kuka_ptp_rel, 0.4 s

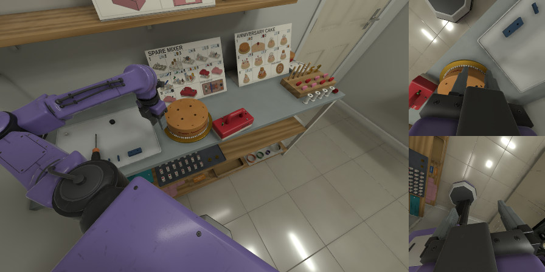R joints 162 74 58 118 9 -153 110, 341 -319 375, 0 0 -100, 0 -100 0, 94. L joints 85 101 100 130 -49 -114 -110, 349 400 153, 0 0 -100, -6 100 0, 40. Torso joints 779. Base. Head 31 55. Camera 112 37 624, 49 29 -82, 52 -86 0

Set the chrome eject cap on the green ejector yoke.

R: PTP_REL {A1 -0.10, A2 -0.22, A3 0.13, A4 0.00, A5 -0.07, A6 0.23, A7 -0.04}
L: PTP_REL {A1 -0.03, A2 0.10, A3 -0.07, A4 -0.12, A5 -0.07, A6 0.14, A7 -0.29}
SET_base({forward -0.2, left 0.0, turn_left 1.16})
